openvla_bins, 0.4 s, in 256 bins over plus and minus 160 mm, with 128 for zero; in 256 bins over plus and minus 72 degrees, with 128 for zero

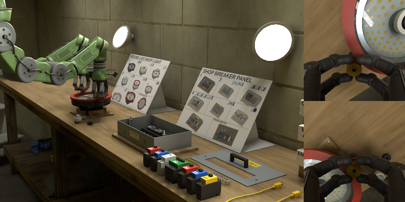R -249 -11 2042, 0 98 22, -12 22 -97, 4, tips 18 -10 131, 18 10 131, -18 10 131, -18 -11 130. L -370 -54 2236, 0 98 22, -21 21 -95, 5, tips 18 11 131, 18 -10 131, -18 -10 131, -18 10 131. Base. Camera 544, 0 -98 -22

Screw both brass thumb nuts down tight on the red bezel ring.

128 129 128 128 160 135 0 128 132 128 128 126 128 128 126 128 128 132 128 128 129 128 128 160 135 0 128 124 127 128 131 126 128 133 126 128 123 126 128 128 128
